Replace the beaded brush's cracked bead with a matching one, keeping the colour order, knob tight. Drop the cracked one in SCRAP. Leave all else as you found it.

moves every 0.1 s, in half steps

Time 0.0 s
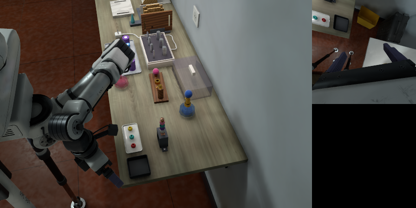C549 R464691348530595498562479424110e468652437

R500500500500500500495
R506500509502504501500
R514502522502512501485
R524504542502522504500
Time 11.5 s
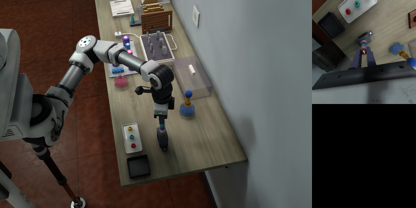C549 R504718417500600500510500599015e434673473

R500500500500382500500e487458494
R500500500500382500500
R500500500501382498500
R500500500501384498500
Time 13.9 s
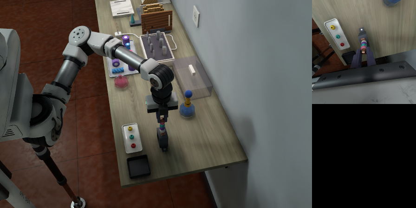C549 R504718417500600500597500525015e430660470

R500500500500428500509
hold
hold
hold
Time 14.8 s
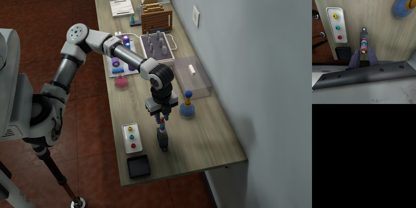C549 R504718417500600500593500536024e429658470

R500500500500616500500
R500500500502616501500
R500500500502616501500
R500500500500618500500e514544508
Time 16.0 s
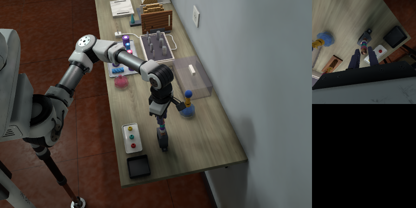C549 R504718417500600500458500409024e433673473

R500500500502618501500e497494500
R500500500499618502500
R500500500499618502500e500500500
R501500498500616500500e498492499
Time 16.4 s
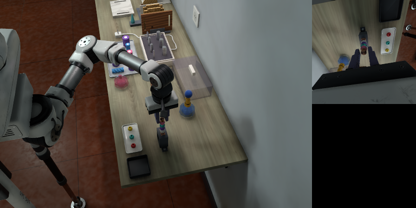C549 R504718417500600499405500470024e434674473

R500500500502616501500
R500500500502618501500e504510501
R500502500500618500500e498496499
R500500500500618500500
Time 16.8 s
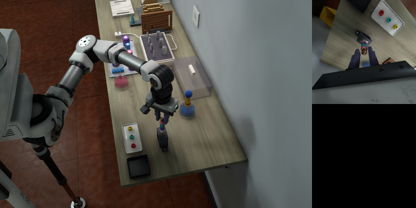C549 R504718417500600500413500549024e434673473

R499498502502618501500e501496498
R500500500502618501500e501496498
R500500500500616500500
R500500500500616500500
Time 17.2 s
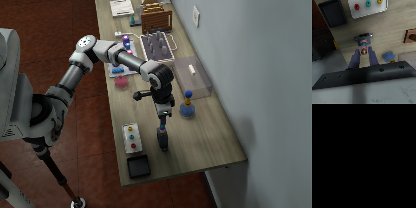C549 R504718417500600500487500599024e434674473

R500500500502618501500
R500500500502610501500
R500500500502572501500
hold
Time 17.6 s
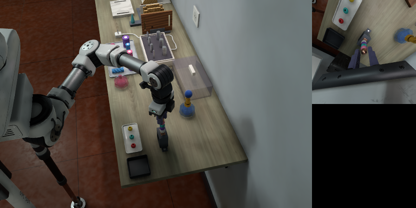C549 R504718417500600500548500588024e436679474

hold
R500502500500500500488
hold
R500500500
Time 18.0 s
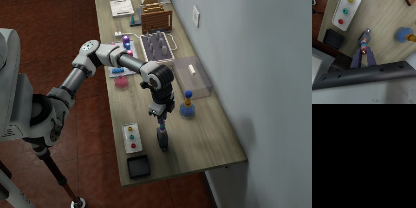C549 R504718417500600500549500587016e436680474

hold
R500500500500492500495
R500500500500454500500
R500500500498412499500
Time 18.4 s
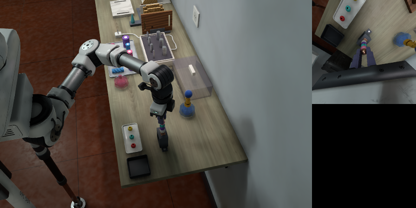C549 R504718417500600500530500596015e436679474

R500500500498388499500
R500500500498384499500e488462496
R500500500500382500500
R500500500500382500500
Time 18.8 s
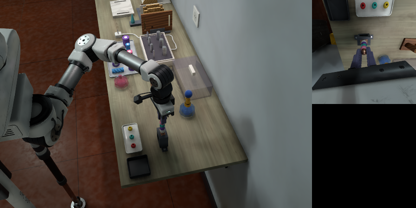C549 R504718417500600500450500587015e433672473

R500500500500382500500
R500500500498384499500
R500500500498384499500
R500500500500382500500
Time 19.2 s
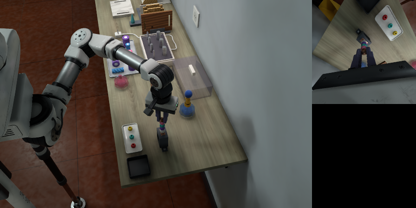C549 R504718417500600500403500523015e431665472

R500500500500382500500e498486496
R500500500500382500500
R500500500501384498500e500508503
R500500500501382498500
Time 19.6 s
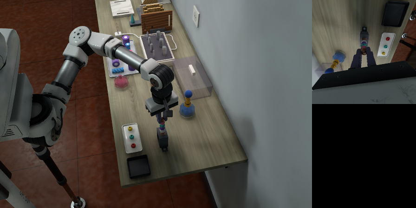C549 R504718417500600500417500444015e431662471

R500500500498382499500e502508501
R500500500498382499500e499502502
R500500500498384499500e497498500
R500500500501382498500e500498500
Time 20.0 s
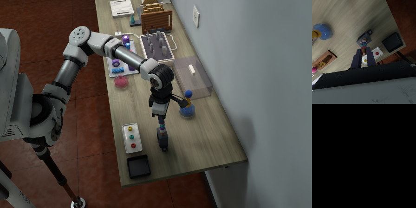C549 R504718417500600499486499401015e430662471

R500500500500382500500e500500500
R500500500500382500500e503508502
R500500500500382500500e501498498
R500500500501384498500e502504501
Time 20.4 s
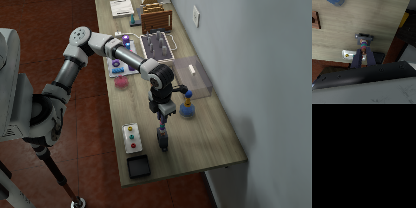C549 R504718417500600500564500423015e431662471

R500500500501384498500e498496499
R500500500500382500500e500500500
R500500500498382499500e501500498
R500500500498382499500
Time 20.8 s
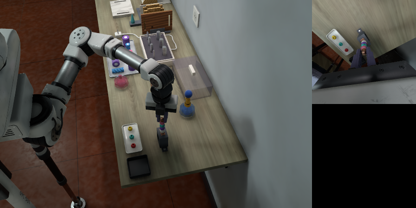C549 R504718417500600500600500494015e431662471

R500500500500382500500e493474493
R500500500500390500510e500492497
R500500500500428500509
hold
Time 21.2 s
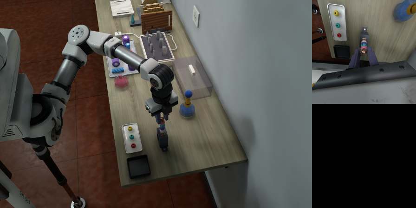C549 R504718417500600500584500554025e430660470

hold
hold
hold
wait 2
R500500500500546500500e507524507
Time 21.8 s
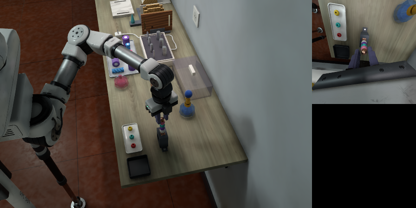C549 R504718417500600500584500554024e430660470

R500500500500592500500
R501500498500616500500
R500500500502616501500
R500500500502616501500e513540506
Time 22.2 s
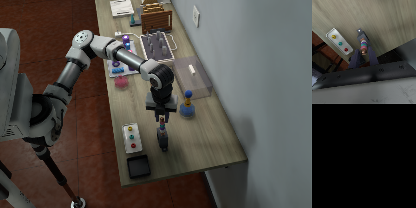C549 R504718417500600500599500486024e432667472

R500500500500616500500
R500500500500618500500
R500500500502618501500e502504501
R500500500502618501500
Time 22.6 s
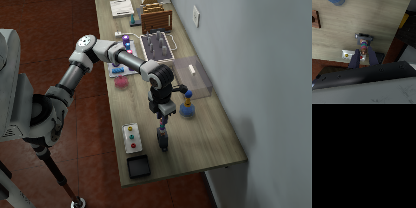C549 R504718417500600500548500412024e434673473

R500500500500618500500e500500500
R500500500499618502500e497496500
R500500500502616501500
R500500500500616500500e502508501
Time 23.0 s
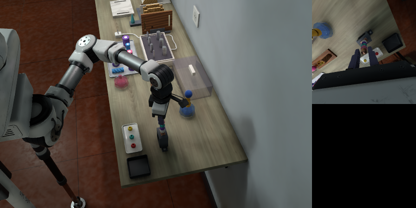C549 R504718417500600500478500403024e434673473

R500500500500618500500e497496500
R499500502500618500500
R500500500502618501500e501496498
R501502498502618501500e501496498
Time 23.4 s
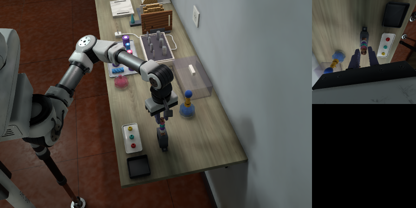C549 R504718417500600500408500460024e434674473

R500500500502618501500
R500498500499618502500e498494499
R500500500499616502500
R500500500500616500500e502508501
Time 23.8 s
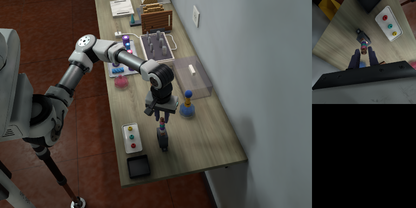C549 R504718417500600500408500540024e433673473

R500500500500618500500e501498498
R500500500502618501500e501496498
R500500500502618501500e503502500
R500500500500618500500e498494499
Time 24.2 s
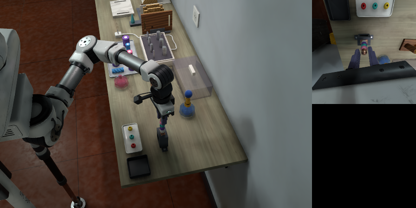C549 R504718417500600500468500595024e434674473

R502500501500616500500
R500500500502616501500
R500500500502610501500
R500500500500572500500
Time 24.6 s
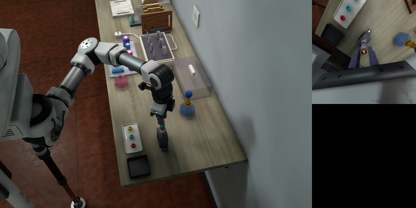C549 R504718417500600500544500590024e435677473

R500500500500530500500
R500500500
R500500500500500500488
hold
hold
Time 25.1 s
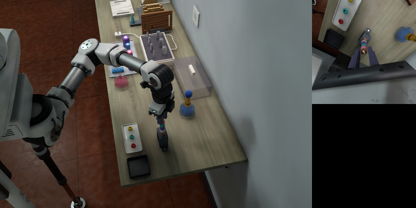C549 R504718417500600500549500587024e435678474

hold
hold
R500500500500500500495
R500500500500492500500
R500500500500454500500
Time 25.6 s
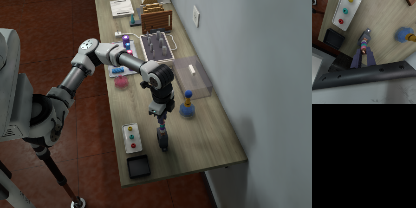C549 R504718417500600500547500588015e435678474

R500500500500412500500
R500500500500388500500e488462496
R500500500500382500500
R500500500500382500500
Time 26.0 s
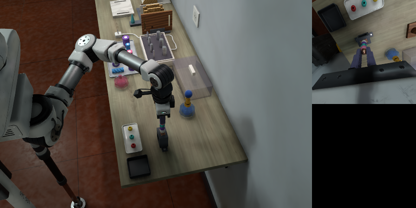C549 R504718417500600500479500598015e433671473

R500500500500382500500
R500500500500384500500
R500500500501384498500
R500500500501382498500e493478495
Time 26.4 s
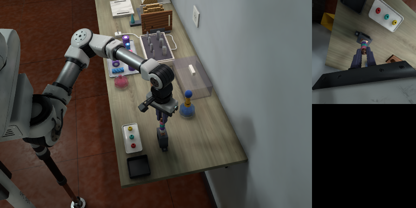C549 R504717417500600500414500551015e431664471

R500500500498382499500e493490500
R500500500498382499500e496494499
R500500500498382499500e499502502
R500500500501384498500
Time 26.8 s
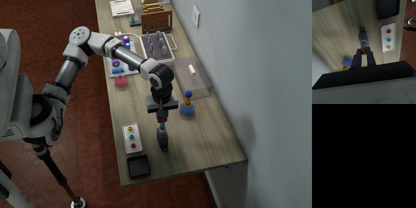C549 R504717417500600500402500481015e431662471

R500500500500384500500e502504501
R500500500500382500500e500500500
R500500500498382499500e502508501
R500500500501382498500e500500500
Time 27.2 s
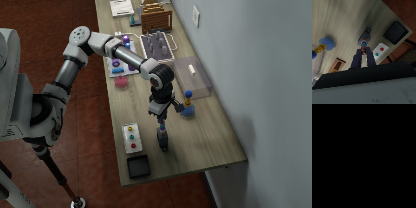C549 R504717417500600500456500410015e431662471

R500500500501382498500e500506503
R500500500500382500500e500500500
R500500500498382499500e497494498
R500500500501384498500e500502500
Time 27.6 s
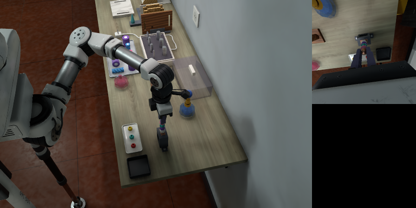C549 R504717417500600500537500407015e430662471

R500500500501384498500
R500500500500382500500e502502501
R500500500500382500500e500498500
R500500500500382500500e502504501
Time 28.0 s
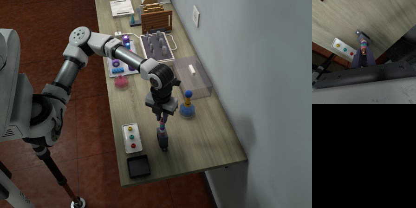C549 R504717417500600500593500464015e431662471

R500500500500382500500e500498500
R500500500500382500500
R500500500500390500510
R500500500501428498509
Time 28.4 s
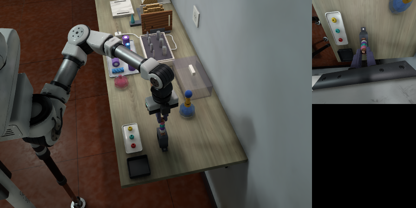C549 R504717417500600500594500535015e430658470

hold
R500500500500496500500
hold
R500500500
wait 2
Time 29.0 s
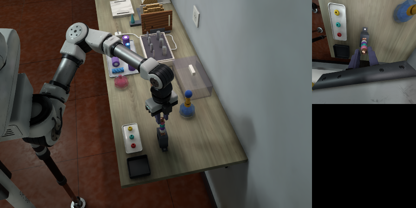C549 R504717417500600500584500554024e429657469

hold
hold
R500500500500546500500e503524510
R500500500500592500500
R500502500500616500500
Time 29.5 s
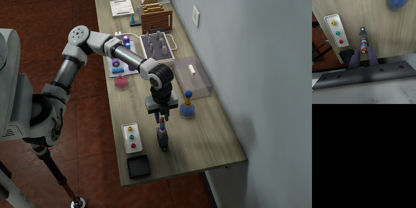C549 R504717417500600500596500526024e430661471

R500500500502616501500
R500500500502616501500e513542509
R502500501502618501500
R500500500500618500500
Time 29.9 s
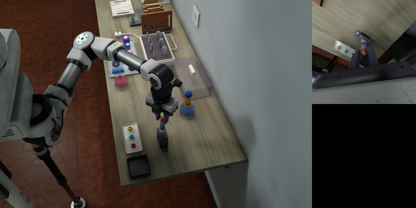C549 R504717417500600500579500439024e432669472

R500500500500618500500
R500500500500618500500e502508501
R500500500502618501500
R500500500502616501500
